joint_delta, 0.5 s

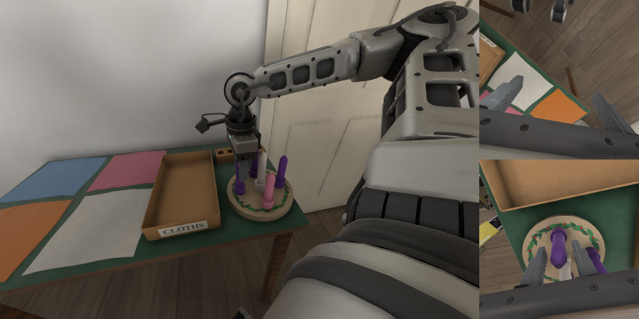R joints -26 120 30 124 -67 75 -16, 346 -288 840, 0 0 -100, 88 -48 0, 40. L joints 143 41 -111 103 -49 97 -122, 366 170 1005, 0 0 -100, 0 100 0, 110. Torso joints 226. Base. Head -43 36. Camera 104 -60 1116, 60 -55 -58, -68 -73 0

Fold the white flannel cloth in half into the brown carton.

R560517533462575574472500 B500500500 E501500
